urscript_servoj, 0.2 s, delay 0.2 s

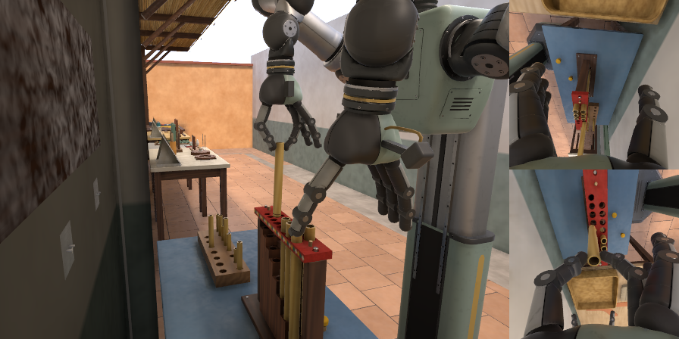R joints 123 6 -108 104 -68 28 9, 446 38 479, -1 0 -100, -100 0 1, 15, tips 0 -18 145, 23 83 143, 0 15 146, -23 82 143. L joints 127 64 -131 110 -72 20 -47, 476 357 415, -1 -17 -99, 100 -1 -1, 126, tips 0 76 145, 23 -74 147, 0 -74 147, -23 -74 147. Torso joints 885. Base. Camera 728 721 567, -30 -93 -20, -95 31 0
servoj([2.1393, 0.0990, -1.8820, 1.8122, -1.1833, 0.4933, 0.1543]) # right
rq_move(225) # right
set_thumb([0.000, -0.018, 0.145]) # right
set_index([0.023, 0.083, 0.143]) # right
set_middle([0.000, 0.015, 0.146]) # right
set_ring([-0.023, 0.082, 0.143]) # right
servoj([2.2200, 1.1109, -2.2796, 1.9134, -1.2634, 0.3478, -0.8209]) # left
rq_move(0) # left
set_thumb([0.000, 0.076, 0.145]) # left
set_index([0.023, -0.074, 0.147]) # left
set_middle([0.000, -0.074, 0.147]) # left
set_ring([-0.023, -0.074, 0.147]) # left
set_torso([0.885])
set_base([0.000, 0.000, 0.0000])

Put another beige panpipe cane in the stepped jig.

servoj([2.1323, 0.0685, -1.8746, 1.7818, -1.1827, 0.4940, 0.1600]) # right
rq_move(254) # right
set_thumb([0.000, -0.012, 0.143]) # right
set_index([0.023, 0.082, 0.143]) # right
set_middle([0.000, 0.006, 0.143]) # right
servoj([2.2189, 1.1102, -2.2795, 1.9132, -1.2625, 0.3479, -0.8205]) # left
set_base([0.000, 0.000, 0.0004])
